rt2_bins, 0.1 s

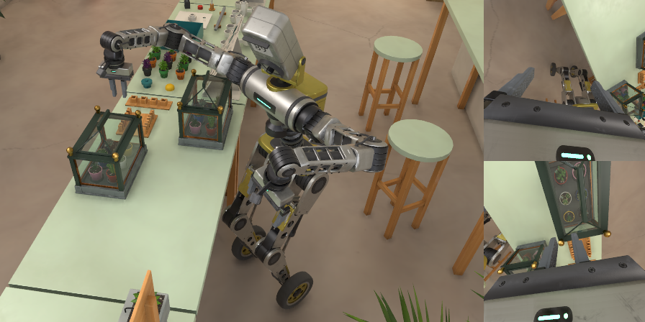R 470 -404 349, 1 -1 -100, 71 -71 1, 28. L 419 374 382, 0 -26 -97, 0 -97 26, 110. Base. Camera 1031 1019 1315, -48 -58 -66, -79 61 4

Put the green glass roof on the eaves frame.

0 111 129 131 128 128 128 191 128 128 128 128 128 128 0 128 128 128
